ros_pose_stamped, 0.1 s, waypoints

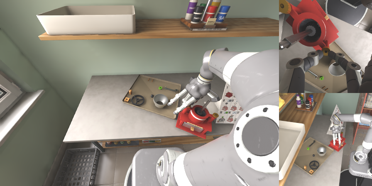R 371 -163 1021, 1 0 -100, -32 95 0, 12, tips 0 -18 176, 30 125 157, 0 17 178, -30 124 157. Base. Camera 19 154 1504, 68 -3 -73, -4 -100 0
pose: {position: {x: 0.3712, y: -0.1629, z: 1.0215}, orientation: {x: -0.163, y: 0.987, z: 0.000, w: 0.003}}
gripper: {position: 0.0123}
thumb: {thumb_x: 0.0000, thumb_y: -0.0184, thumb_z: 0.1756}
index: {index_x: 0.0303, index_y: 0.1251, index_z: 0.1567}
middle: {middle_x: 0.0000, middle_y: 0.0172, middle_z: 0.1779}
ring: {ring_x: -0.0303, ring_y: 0.1242, ring_z: 0.1571}
base: {forward: 0.0000, left: 0.0000, turn_left: 0.000}

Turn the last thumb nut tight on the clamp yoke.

pose: {position: {x: 0.3711, y: -0.1649, z: 1.0195}, orientation: {x: -0.135, y: 0.991, z: -0.004, w: 0.002}}
gripper: {position: 0.0097}
thumb: {thumb_x: 0.0000, thumb_y: -0.0144, thumb_z: 0.1756}
index: {index_x: 0.0303, index_y: 0.1244, index_z: 0.1568}
middle: {middle_x: 0.0000, middle_y: 0.0183, middle_z: 0.1779}
ring: {ring_x: -0.0303, ring_y: 0.1244, ring_z: 0.1568}
base: {forward: 0.0001, left: 0.0000, turn_left: 0.000}
